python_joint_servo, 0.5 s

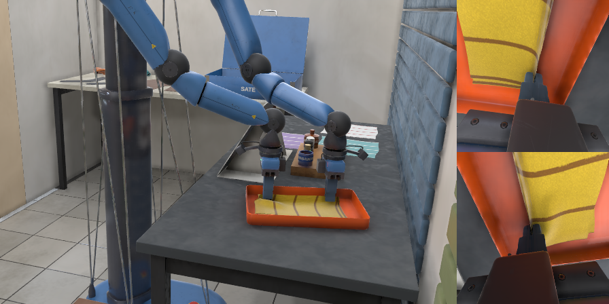R joints -47 28 42 0 -70 2, 412 146 30, 0 0 -100, 71 -70 0, 2. L joints 8 22 51 0 -74 -142, 543 278 29, 0 0 -100, -71 70 1, 2. Torso joints 835. Base. Camera 1290 -887 568, -68 67 -29, 69 72 4
right.servo_j([-0.828, 0.493, 0.729, 0.001, -1.219, 0.039])
right.gripper.move(0.002)
left.servo_j([0.131, 0.390, 0.897, -0.005, -1.288, -2.480])
left.gripper.move(0.002)
torso.move(0.835)
base.move(0.000, 0.000, 0.000)

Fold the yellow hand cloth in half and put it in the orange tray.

right.servo_j([-0.847, 0.487, 0.751, -0.003, -1.240, 0.065])
right.gripper.move(0.029)
left.servo_j([0.145, 0.363, 0.951, -0.006, -1.315, -2.495])
left.gripper.move(0.028)
